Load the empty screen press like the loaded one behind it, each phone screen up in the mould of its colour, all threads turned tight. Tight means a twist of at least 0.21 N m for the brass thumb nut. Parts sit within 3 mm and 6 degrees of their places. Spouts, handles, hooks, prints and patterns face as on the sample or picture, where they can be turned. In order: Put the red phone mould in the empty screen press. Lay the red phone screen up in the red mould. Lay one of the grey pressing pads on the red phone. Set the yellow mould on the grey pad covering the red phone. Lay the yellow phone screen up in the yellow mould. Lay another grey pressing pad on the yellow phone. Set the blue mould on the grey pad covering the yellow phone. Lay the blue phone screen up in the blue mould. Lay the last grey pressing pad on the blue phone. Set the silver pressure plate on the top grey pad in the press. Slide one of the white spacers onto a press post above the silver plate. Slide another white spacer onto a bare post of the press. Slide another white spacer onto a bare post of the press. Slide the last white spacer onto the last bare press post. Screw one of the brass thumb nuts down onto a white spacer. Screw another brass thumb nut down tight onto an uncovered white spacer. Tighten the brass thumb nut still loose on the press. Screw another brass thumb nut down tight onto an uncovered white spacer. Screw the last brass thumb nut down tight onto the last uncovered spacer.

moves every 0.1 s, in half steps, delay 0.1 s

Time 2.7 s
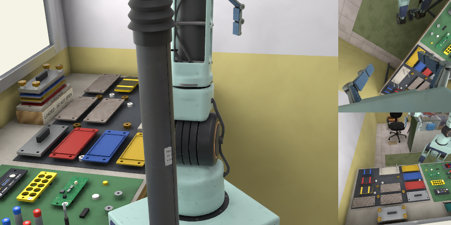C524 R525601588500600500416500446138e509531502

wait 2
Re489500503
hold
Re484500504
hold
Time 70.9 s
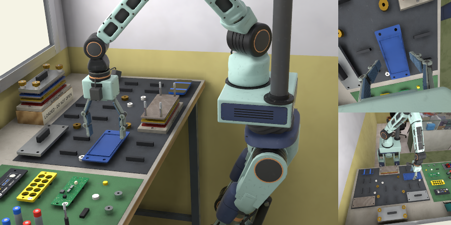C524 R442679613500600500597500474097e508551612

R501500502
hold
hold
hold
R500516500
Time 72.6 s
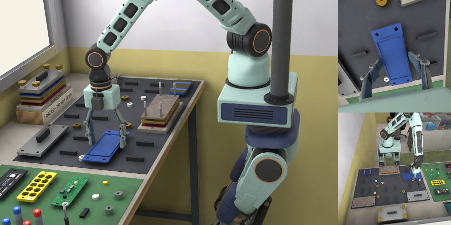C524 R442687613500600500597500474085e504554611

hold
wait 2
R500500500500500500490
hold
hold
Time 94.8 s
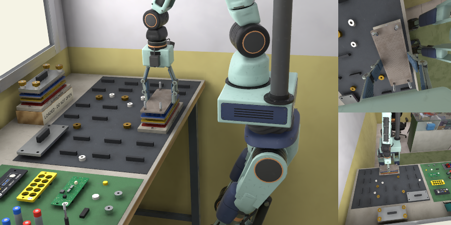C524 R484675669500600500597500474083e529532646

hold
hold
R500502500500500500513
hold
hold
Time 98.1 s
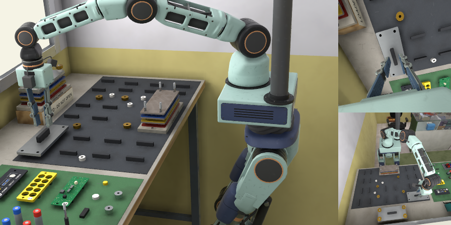C524 R390673627501600500597500474030e475583629

R494500499
hold
hold
hold
R500520500
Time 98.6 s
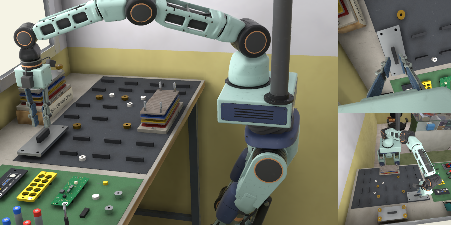C524 R389673627500600500597500474030e475585629

R500538500
R500544500
R500536500
R501522502
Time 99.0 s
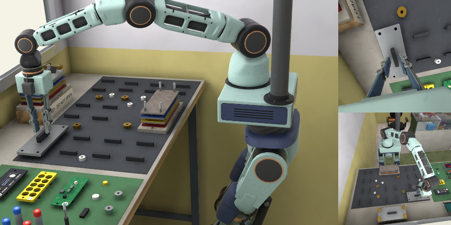C524 R389679627500600500597500474030e474587629

R501512502
R500506500
hold
hold
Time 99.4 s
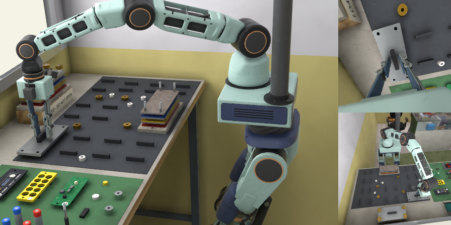C524 R389682627500600500597500474030e473588629

R500500500500498500470
hold
hold
hold
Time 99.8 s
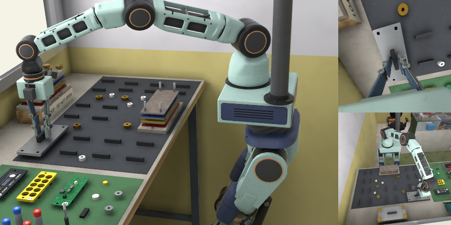C524 R389683627500600500597500475017e473588629

hold
hold
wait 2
R500478500
R501452502
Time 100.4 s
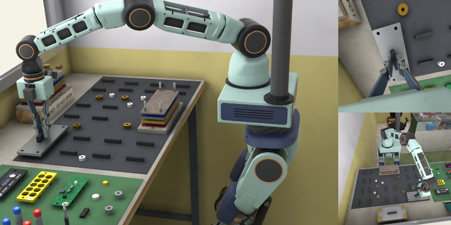C524 R389682627500600500597500475014e473588629

R504420502
R515402505
R544418518e542418493
R575450531
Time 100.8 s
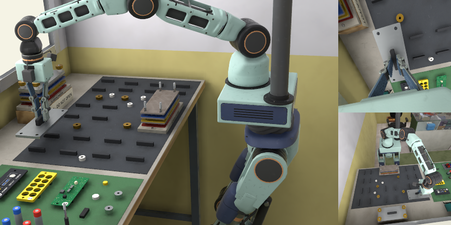C524 R391666628499600500597500475014e477580630

R595474540
R598486541
R598492541
R598492541
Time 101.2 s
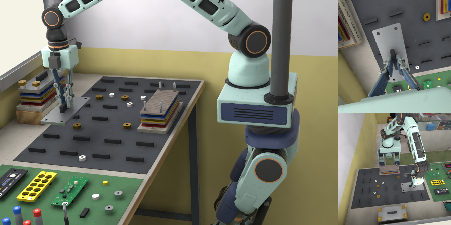C524 R411661637499600500597501475014e491559630

R601490541
R602490543501502497500
R599490543
R600492544e564456517
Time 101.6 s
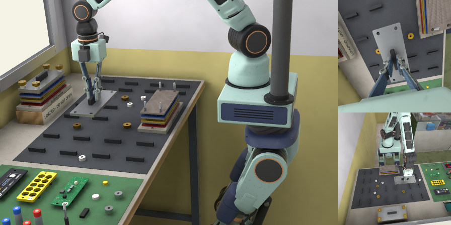C524 R430660645499600500597501474014e506545634

R599490543
R599490538
R599490543
R596490542
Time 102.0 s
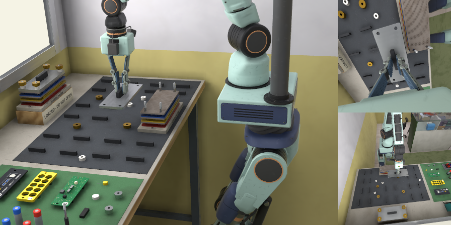C524 R455658655499600500597501474014e521535639

R595492540
R595494540
R583498536
R564502528
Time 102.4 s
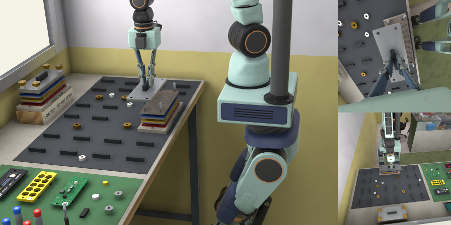C524 R476657664499600500597501474014e538530645

R541508517
R521508508
R507504503
R501500502
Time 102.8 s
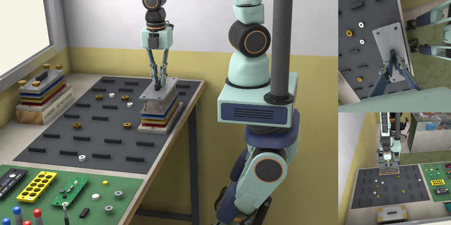C524 R484659668500600500597500474014e545528648

hold
hold
R500504500
R500510500
R500514500
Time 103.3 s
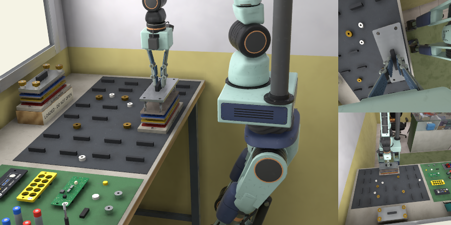C524 R484660668500600500597500474014e544529647

R500516500
R500526500
R500534500
R500530500
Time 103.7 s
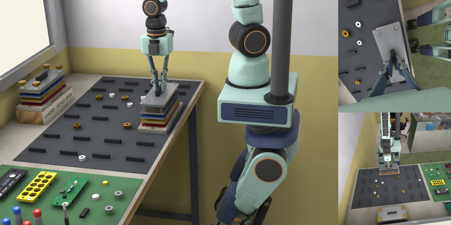C524 R484665668500600500596500474014e539529647

R500518500
R500510500
R500504500
R500500500
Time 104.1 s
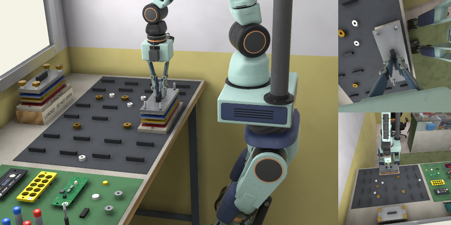C524 R484669668500600500597500474014e534531646

R500500500
hold
hold
R500502500500500500516
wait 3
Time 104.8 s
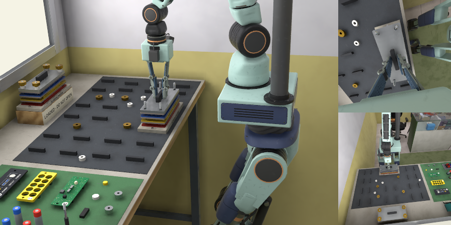C524 R484670668500600500597500474027e534531646

hold
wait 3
R500480500
R499454498
R493428493
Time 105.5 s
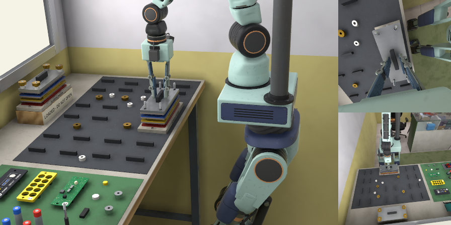C524 R484668668500600500597500474030e535530646

R484416482
R465436458
R445466437500500500504
R436502427
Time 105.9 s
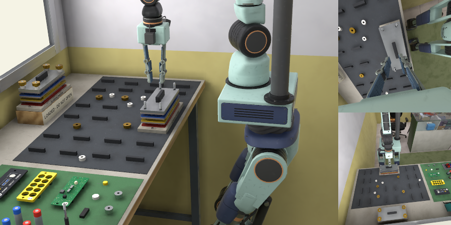C524 R481654665499600500596501474030e547528648

R435526425
R434538423e423520456
R436540427
R436540427
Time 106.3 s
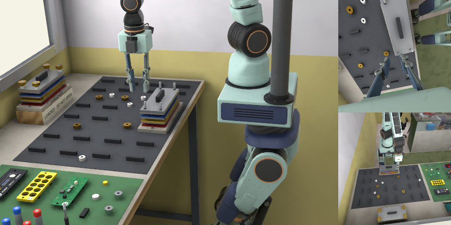C524 R466656647500600501596500474034e534531640

R435540425
R436540427
R439540427
R436540427
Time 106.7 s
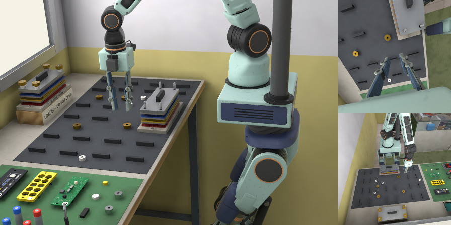C524 R452665631501600501596500474034e518538631

R436538427
R436540427e448550454
R437538428e451552455
R440536429e454554460
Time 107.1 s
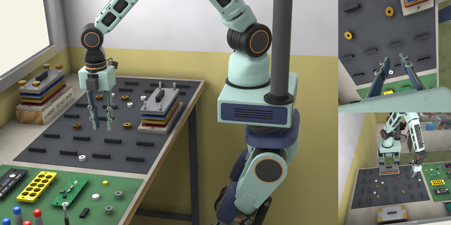C524 R438674614501600501596499474034e505548621

R445534437e460552466
R458528451
R471518468
R482510483
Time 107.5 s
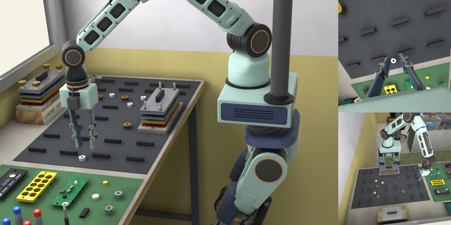C524 R427681601501600501596499474034e497560613

R489504490
R494502494
hold
hold
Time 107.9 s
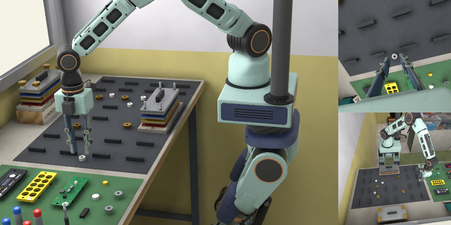C524 R424683598500600500597500474034e495563612

R500500500
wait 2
R501512502
R502524503
R502526503
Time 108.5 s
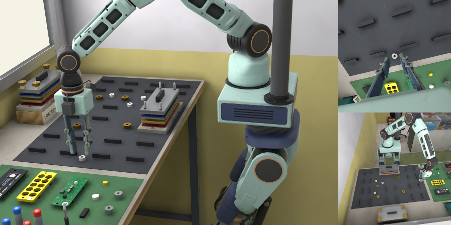C524 R424684597500600500597500474034e494563612

R501518502
R500512500
R500508500
hold
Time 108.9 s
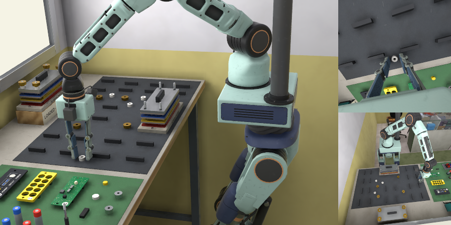C524 R424688598500600500597500474034e493565611

hold
R500500500500500500479
hold
hold
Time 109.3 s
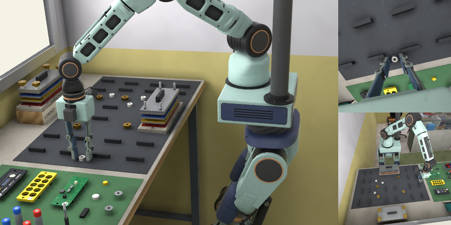C524 R424689598500600500597500474031e493565611

hold
hold
hold
R503480501500500500494
R504456502
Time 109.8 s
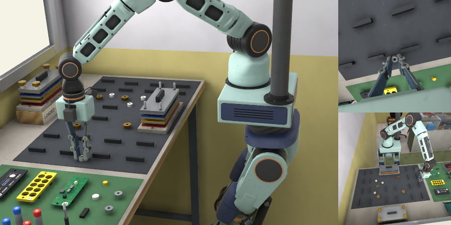C524 R424689598500600500597500474018e493565611

R513432510
R527420521
R544424534
R560438545e559438527
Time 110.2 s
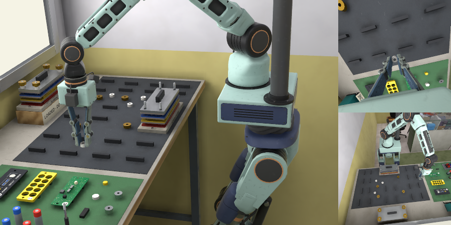C524 R427675600499600500597501474018e499556615

R571456555e563442530
R578470558e560448536
R579480560e558454537
R582482560e559458539
